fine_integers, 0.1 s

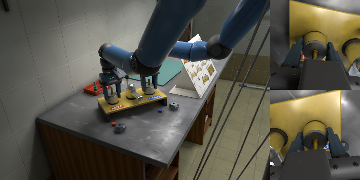R 553 -55 87, 0 0 -100, -27 -96 0, 52. L 607 135 88, 0 0 -100, -26 -96 0, 52. Base. Camera -223 632 601, 71 -54 -45, -63 -78 -5
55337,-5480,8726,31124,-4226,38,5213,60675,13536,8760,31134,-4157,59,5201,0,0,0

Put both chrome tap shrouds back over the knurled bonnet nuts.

55361,-5475,8592,31120,-4224,15,4234,60686,13531,8661,31174,-4162,17,4225,20,1,0
